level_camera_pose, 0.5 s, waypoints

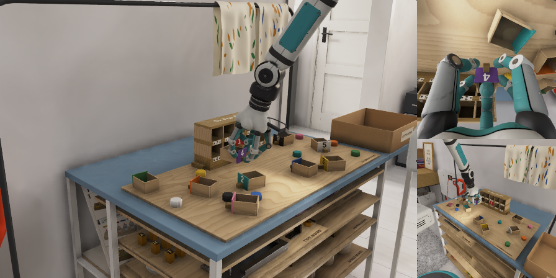R 108 398 1164, -24 95 18, -97 -25 2, 41, tips 0 -34 146, 33 -11 147, 19 24 148, 13 -17 93, -29 -11 147. Base. Camera 487, 0 30 96, 100 -1 0
R527599541476595518403475502041t500500500i500500500m500500500r500500500l500500500 B500500500

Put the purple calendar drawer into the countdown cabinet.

R524601544476595518403475499026t500500499m488489493l515509493
